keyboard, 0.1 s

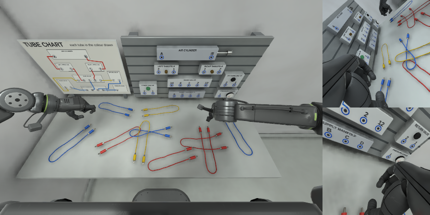R 238 502 344, -9 99 6, 51 0 86, 15, tips 14 20 90, 14 58 92, 5 37 63, -8 34 56, -18 33 50. L -305 419 291, 7 98 16, -87 14 -47, 14, tips 14 -21 91, 14 -58 91, 5 -36 63, -8 -34 56, -18 -33 50. Base. Head 0 52. Camera 614, 0 78 62, 100 0 0

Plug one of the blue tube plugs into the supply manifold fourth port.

R> d24 f3 s3 i2 e7 j2
